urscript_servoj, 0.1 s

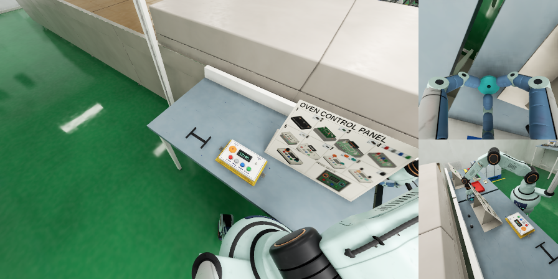R joints 59 54 74 11 51 -126, 311 -518 873, 3 5 -100, 49 87 6, 32, tips 0 -24 132, 21 11 133, -21 12 134. Torso joints 300. Base. Camera 38 219 1536, 51 6 -86, 12 -99 0
servoj([1.0267, 0.9350, 1.2925, 0.1853, 0.8942, -2.1988])
rq_move(198)
set_thumb([0.000, -0.024, 0.132])
set_index([0.021, 0.011, 0.133])
set_middle([-0.021, 0.012, 0.134])
set_torso([0.300])
set_base([0.000, 0.000, 0.0000])

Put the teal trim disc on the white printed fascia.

servoj([1.0296, 0.9099, 1.2884, 0.1808, 0.9240, -2.1949])
rq_move(224)
set_thumb([0.000, -0.020, 0.130])
set_index([0.015, 0.009, 0.129])
set_middle([-0.014, 0.008, 0.130])
